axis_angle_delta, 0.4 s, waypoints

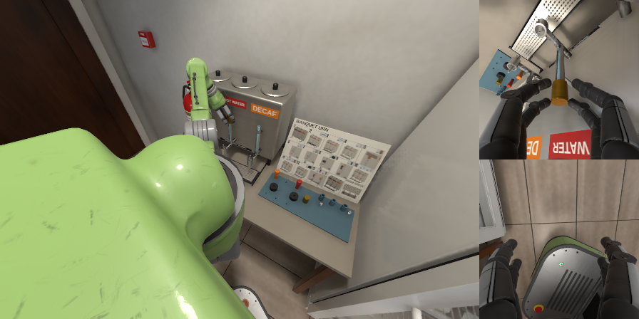R 224 -234 436, -3 -15 -99, -89 -45 9, 126, tips 18 -74 147, 18 74 147, -18 74 147, -18 -74 147. L 413 720 1043, 44 -15 -89, 30 95 -1, 31, tips 19 27 147, 18 -20 146, -18 -22 147, -18 23 147. Base. Head 58 46. Camera 73 72 1501, 37 59 -72, 85 -53 0

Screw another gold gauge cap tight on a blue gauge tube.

right position: 0.0 0.0 0.0; thumb: 0.0 0.0 0.0; index: 0.0 0.0 0.0; middle: 0.0 0.0 0.0; ring: 0.0 0.0 0.0
left position: 0.0 0.0 0.1; rotation: 0.42 -0.77 0.48 0.2; gripper: 2.5; thumb: 0.0 -0.6 0.0; index: 0.0 0.0 0.0; middle: 0.0 0.2 0.0; ring: 0.0 -0.3 0.0
base: 0.0 0.0 0.0
